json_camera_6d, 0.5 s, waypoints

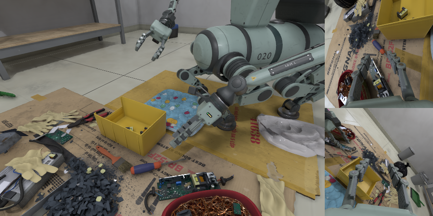R -59 -218 650, -37 77 -52, -86 -49 -13, 60. L 48 99 559, -68 66 32, 21 -25 95, 52. Camera 530, -3 -83 -55
{"right": {"position": [-0.059, -0.218, 0.650], "rotation": [0.355, -0.401, -0.844, -0.861, -0.493, -0.128], "gripper": 0.060}, "left": {"position": [0.048, 0.099, 0.559], "rotation": [-0.705, -0.708, -0.034, 0.208, -0.252, 0.945], "gripper": 0.052}}

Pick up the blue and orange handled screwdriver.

{"right": {"position": [-0.061, -0.211, 0.614], "rotation": [-0.147, -0.557, -0.817, -0.955, -0.134, 0.264], "gripper": 0.060}, "left": {"position": [0.015, 0.145, 0.586], "rotation": [-0.780, -0.405, -0.477, -0.236, -0.515, 0.824], "gripper": 0.052}}
